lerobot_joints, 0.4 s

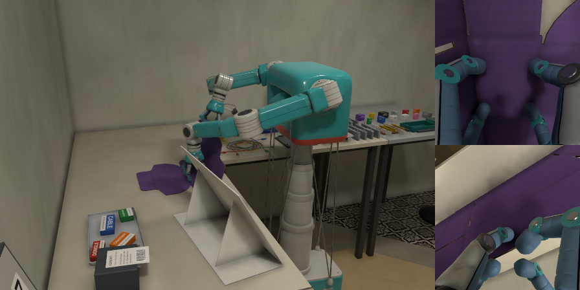R joints 72 31 -58 113 61 -98 66, 435 -47 1023, 35 11 -93, 86 35 37, 5, tips 0 0 123, 20 0 91, 0 19 91, -20 0 91. L joints 74 16 -79 57 80 -75 -74, 520 56 835, -1 0 -100, 63 77 -1, 66, tips 0 40 123, 40 0 123, 0 -40 123, -39 0 123. Torso joints 488. Base. Camera 722 1591 1538, -18 -92 -34, -98 20 -1
{"right_j1.pos": 72.2, "right_j2.pos": 31.4, "right_j3.pos": -57.9, "right_j4.pos": 113.2, "right_j5.pos": 61.0, "right_j6.pos": -97.6, "right_j7.pos": 66.1, "right_grip.pos": 4, "right_thumb_x.pos": 0.0, "right_thumb_y.pos": 0.4, "right_thumb_z.pos": 123.0, "right_index_x.pos": 19.5, "right_index_y.pos": 0.0, "right_index_z.pos": 90.9, "right_middle_x.pos": 0.0, "right_middle_y.pos": 19.3, "right_middle_z.pos": 91.0, "right_ring_x.pos": -19.7, "right_ring_y.pos": 0.0, "right_ring_z.pos": 91.0, "left_j1.pos": 73.8, "left_j2.pos": 16.0, "left_j3.pos": -79.4, "left_j4.pos": 57.0, "left_j5.pos": 80.2, "left_j6.pos": -75.4, "left_j7.pos": -73.9, "left_grip.pos": 52, "left_thumb_x.pos": 0.0, "left_thumb_y.pos": 39.7, "left_thumb_z.pos": 123.3, "left_index_x.pos": 39.7, "left_index_y.pos": 0.0, "left_index_z.pos": 123.3, "left_middle_x.pos": 0.0, "left_middle_y.pos": -39.8, "left_middle_z.pos": 123.4, "left_ring_x.pos": -39.2, "left_ring_y.pos": 0.0, "left_ring_z.pos": 123.0, "t1.pos": 487.8, "forward.pos": 0.0, "left.pos": 0.0, "turn_left.pos": 0.0}

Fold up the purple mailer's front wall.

{"right_j1.pos": 64.1, "right_j2.pos": 31.9, "right_j3.pos": -66.2, "right_j4.pos": 132.7, "right_j5.pos": 45.6, "right_j6.pos": -100.5, "right_j7.pos": 80.6, "right_grip.pos": 2, "right_thumb_x.pos": 0.0, "right_thumb_y.pos": 3.1, "right_thumb_z.pos": 121.4, "right_index_x.pos": 19.4, "right_index_y.pos": 0.0, "right_index_z.pos": 91.4, "right_middle_x.pos": 0.0, "right_middle_y.pos": 19.0, "right_middle_z.pos": 91.2, "right_ring_x.pos": -19.8, "right_ring_y.pos": 0.0, "right_ring_z.pos": 91.1, "left_j1.pos": 73.0, "left_j2.pos": 15.6, "left_j3.pos": -79.9, "left_j4.pos": 56.3, "left_j5.pos": 79.7, "left_j6.pos": -74.4, "left_j7.pos": -74.2, "left_grip.pos": 52, "left_thumb_x.pos": 0.0, "left_thumb_y.pos": 39.9, "left_thumb_z.pos": 123.7, "left_index_x.pos": 38.7, "left_index_y.pos": 0.0, "left_index_z.pos": 123.8, "left_middle_x.pos": 0.0, "left_middle_y.pos": -39.2, "left_middle_z.pos": 123.2, "left_ring_x.pos": -45.3, "left_ring_y.pos": 0.0, "left_ring_z.pos": 124.3, "t1.pos": 487.3, "forward.pos": 0.1, "left.pos": 0.0, "turn_left.pos": 0.0}
